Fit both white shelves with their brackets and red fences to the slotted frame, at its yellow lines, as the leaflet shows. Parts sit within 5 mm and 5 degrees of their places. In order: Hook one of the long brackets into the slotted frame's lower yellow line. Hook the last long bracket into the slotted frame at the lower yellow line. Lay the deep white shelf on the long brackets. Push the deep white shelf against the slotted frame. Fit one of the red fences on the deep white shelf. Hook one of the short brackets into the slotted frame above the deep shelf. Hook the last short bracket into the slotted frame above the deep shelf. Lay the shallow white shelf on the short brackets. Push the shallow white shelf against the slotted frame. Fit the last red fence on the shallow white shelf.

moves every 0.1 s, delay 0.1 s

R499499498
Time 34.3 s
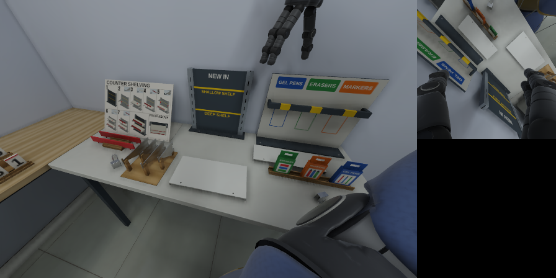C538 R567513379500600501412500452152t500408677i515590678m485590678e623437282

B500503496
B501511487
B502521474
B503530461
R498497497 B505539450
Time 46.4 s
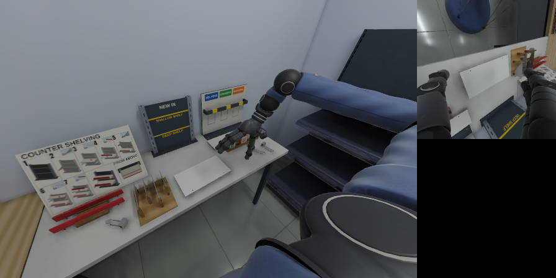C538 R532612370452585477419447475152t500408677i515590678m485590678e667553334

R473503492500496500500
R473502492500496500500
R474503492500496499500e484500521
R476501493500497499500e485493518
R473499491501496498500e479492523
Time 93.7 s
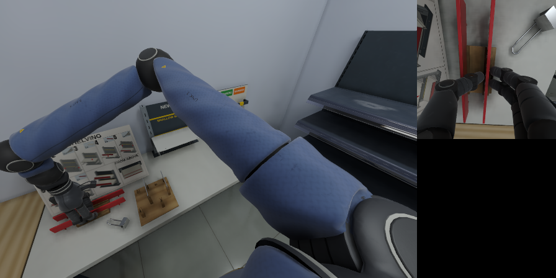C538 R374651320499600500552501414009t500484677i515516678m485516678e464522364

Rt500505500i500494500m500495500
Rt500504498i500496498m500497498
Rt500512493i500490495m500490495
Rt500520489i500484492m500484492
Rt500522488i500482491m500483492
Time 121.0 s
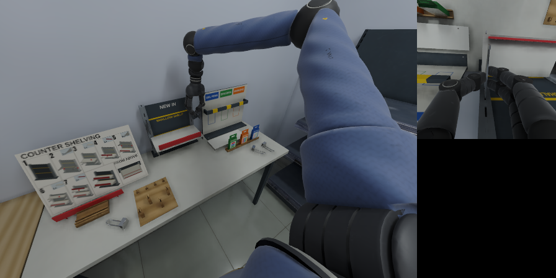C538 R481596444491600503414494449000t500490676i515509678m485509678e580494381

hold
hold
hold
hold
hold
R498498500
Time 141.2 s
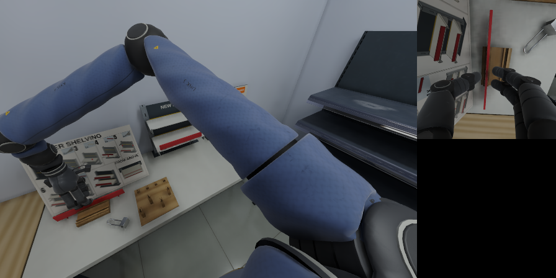C538 R368642330500600501552501414021t500478676i515521678m485521678e464509358

R501499499
hold
hold
hold
hold
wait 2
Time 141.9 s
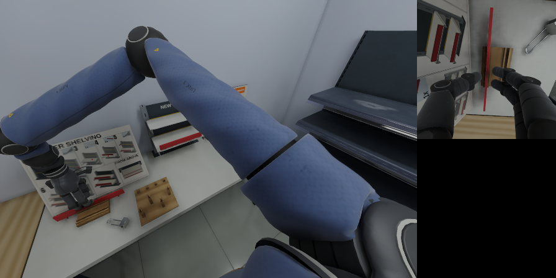C538 R368642330500600501552501414021t500478676i515521678m485521678e463510359

R501499500
hold
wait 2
R500505498
R500511498
R500514499
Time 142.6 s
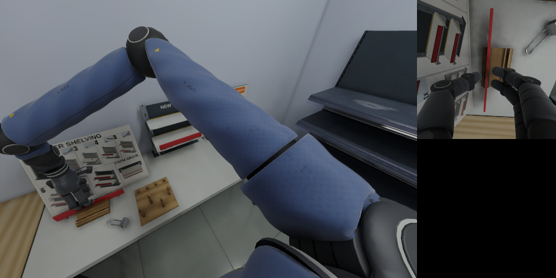C538 R368643331500600501552501414021t500478676i515521678m485521678e463511359

R500513499
R500511499
R500509499
R501506498
hold
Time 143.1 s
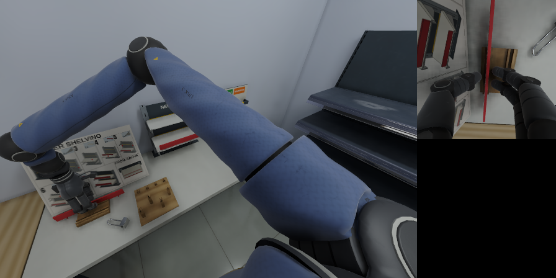C538 R368651331500600501552501414021t500478676i515521678m485521678e462516359

R500499499
Rt500503500i500496500m500496500
Rt500504500i500495500
Rm500496500
Rt500504500i500495500m500495500
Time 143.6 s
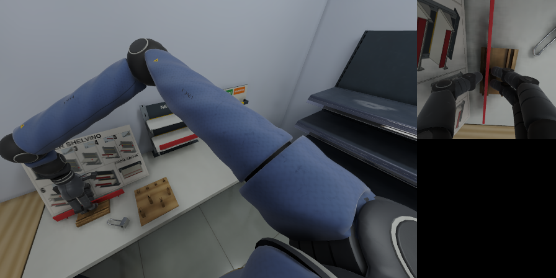C538 R368651330500600501552501414014t500481676i515517678m485517678e462516360

Rt500504500i500495500
Ri500495500m500495500
Rt500504500i500495500m500495500
Rt500504500i500495500m500495500
Rt500501501i500500499m500495500
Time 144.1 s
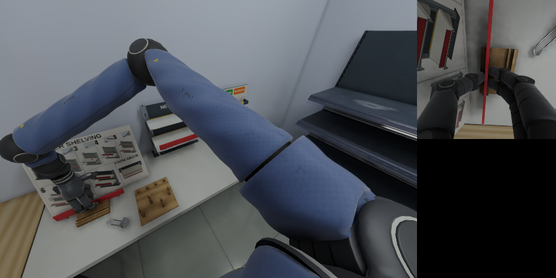C538 R368651330500600501552501414004t500485676i515512678m485512678e462516360

Rt500503498i500496498m500497498
Rt500512494i500489495m500490495
Rt500521489i500483493m500484492
Rt500522489i500482492m500483492
Ri500482492m500482492
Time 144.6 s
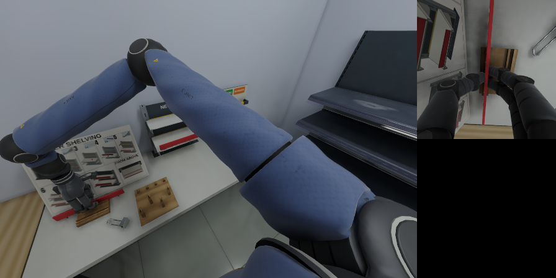C538 R368651330500600501552501414000t500488675i515511678m485511678e462516360

Rt500520490
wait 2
R500488500
R503476502e507485500
R514470510500500500500e518479507
R526469519e530478515
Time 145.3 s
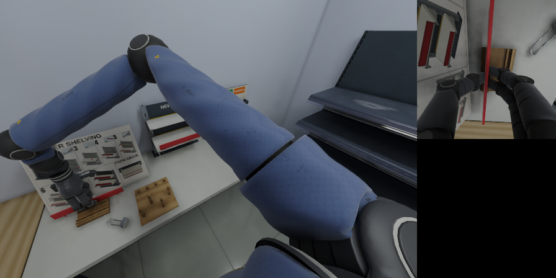C538 R369647331499600501552501414000t500488675i515511678m485510678e463513360

R534469526499500500500e537478519
R537469528e540479519
R537470527e541479517
R537470527
R536471527
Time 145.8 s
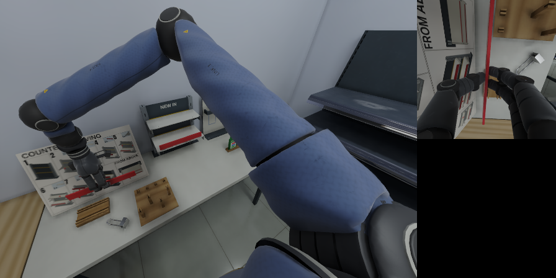C538 R386630344499600500552501414000t500488675i515511678m485510678e484499369

R536471527499500498500
R536471527e539481508
R537471528e541481506
R538471528e542483506
R537472528e541485505
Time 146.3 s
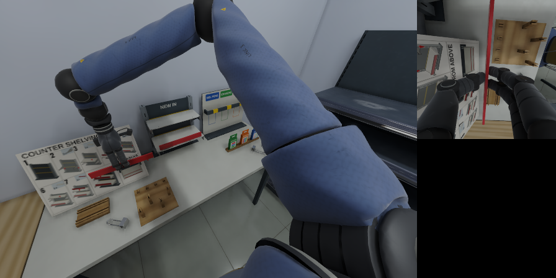C538 R407615360500600499552500414000t500488675i515511678m485510678e508488374

R536472527e540485503
R536472528e539487501
R536471528499500499500e539487499
R537472528
R536472528
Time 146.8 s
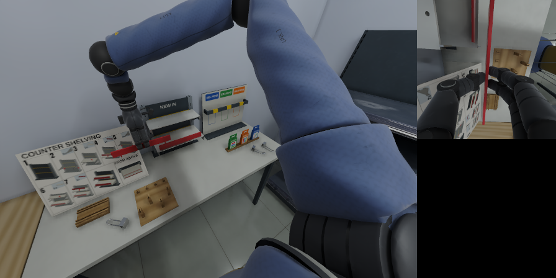C538 R427600376500600499552499414000t500488675i515511678m485510678e532479376

R536472529
R536473529e531488494
R536474530500500498500e528489493
R535477533e525493494
R531482537e521497497
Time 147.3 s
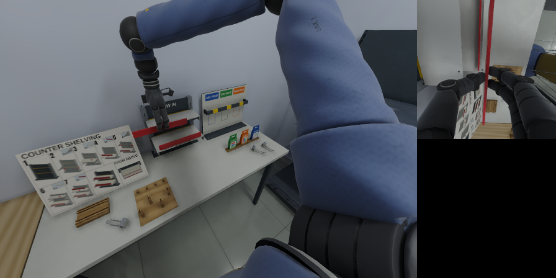C538 R448585393500600498552498414000t500488675i515511678m485510678e553473373

R524492539e510502501
R514502538e500505504
R504508527
R498508515
R496505506
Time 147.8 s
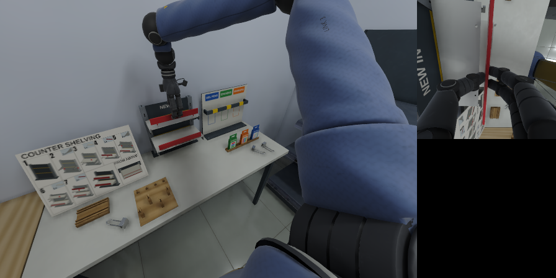C538 R459583412501600497552497415000t500488675i515510678m485510678e558474373

R497502502
R499500500
hold
hold
hold
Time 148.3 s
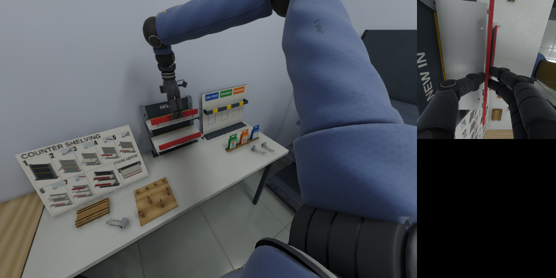C538 R458585415502600498552497415000t500488675i515510678m485510678e556475374

hold
hold
hold
hold
hold
R499498498
hold
R499498498
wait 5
Rt500519490m500482491
hold
hold
hold
R496501503500500499500
R494504508
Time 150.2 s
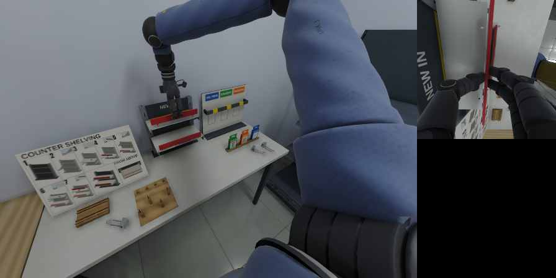C538 R458585415502600498552497415000t500488675i515510678m485510677e556475374

R495506507500500499500
R498505503
R499505499
R500506498
R500506498
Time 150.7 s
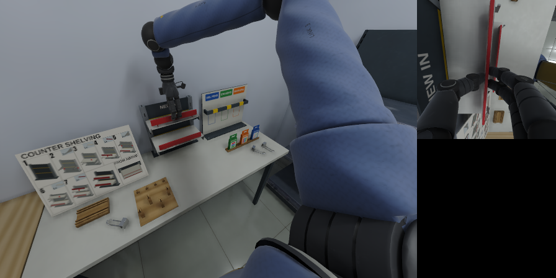C538 R456588418503600498552496415000t500488675i515510678m485510677e552477375

R499506498
hold
hold
hold
R500499499
Rt500515493i500486494m500486493
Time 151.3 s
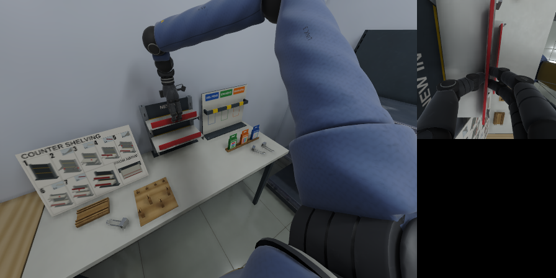C538 R456591418503600498552497415000t500488675i515510677m485510677e552478376

Rt500505498i500495498m500495498
Rt500499500i500501500m500501500
Rt500498500i500502500m500502500
Rt500497500i500503500m500503500
Rt500496500i500504500m500504500
Rt500492500i500508500m500508500
Rt500494501
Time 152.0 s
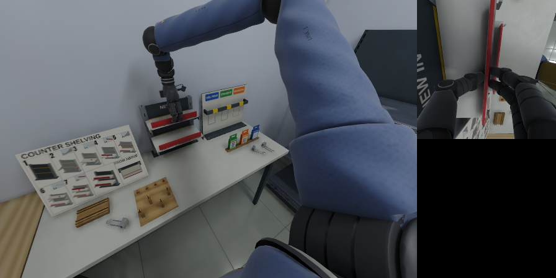C538 R456591418503600498552497415011t500482676i515516678m485516678e552478376

hold
Ri500502500
hold
hold
R499490498
R500481498t500495500i500505500m500505500
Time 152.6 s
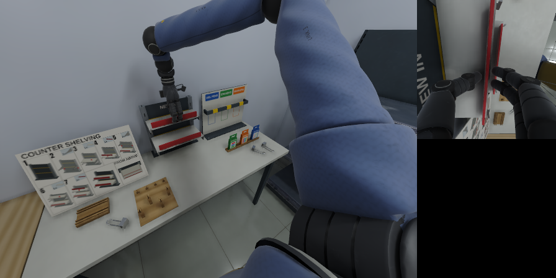C538 R456591418503600498552497415020t500478676i515521678m485521678e552478376

R502472495t500490500i500510500m500510500e499486491
R505468490
R510469480
R516475472
R518480471
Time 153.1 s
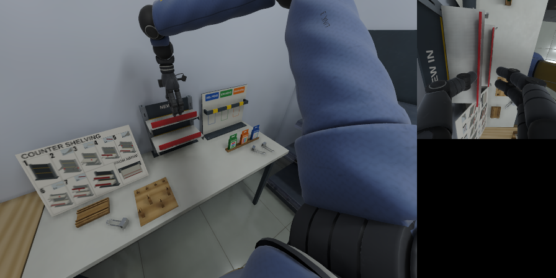C538 R460576412503600498552497415039t500469677i515530678m485530678e556471371

R516484473e518491491
R511489479e510487488
R506492484e504484486
R503495491
hold
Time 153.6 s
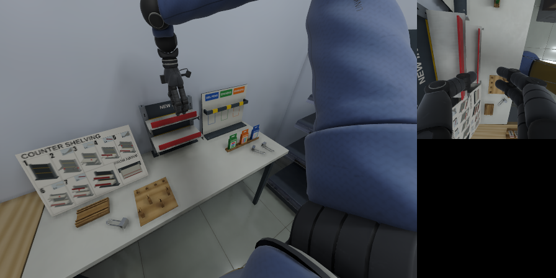C538 R466570401503600498552497415040t500468677i515530678m485531678e566463364

hold
hold
hold
hold
hold
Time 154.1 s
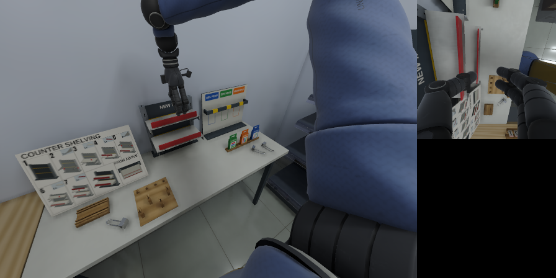C538 R467570401503600498552497415040t500468677i515530678m485531678e566463363

R499498498
hold
hold
hold
hold
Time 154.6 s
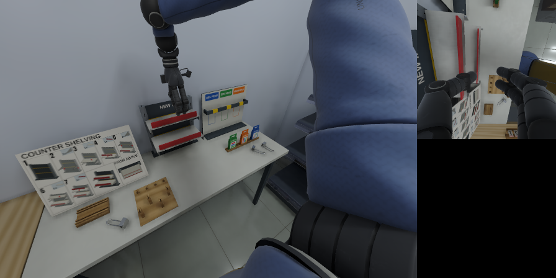C538 R467570401503600498552497415040t500468677i515530678m485531678e566463363

hold
hold
hold
hold
hold
